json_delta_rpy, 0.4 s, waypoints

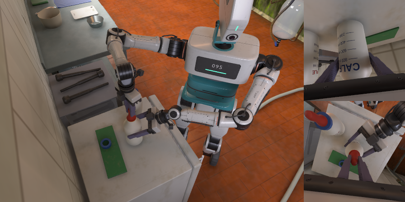R 445 -333 1101, 0 0 -100, 50 87 0, 22. L 449 -343 956, 31 -81 -50, 93 36 0, 91. Base. Camera 1002 -19 1942, -60 -22 -77, -33 94 -1

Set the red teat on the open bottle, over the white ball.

{"right": {"rotation": {"roll": 0.1, "pitch": 0.1, "yaw": -0.3}, "grip": 0.49}, "left": {"position": {"x": -0.4, "y": 0.1, "z": 0.7}, "grip": 0.64}, "base": {"forward": 0.6, "left": 0.1, "turn_left": 0.0}}
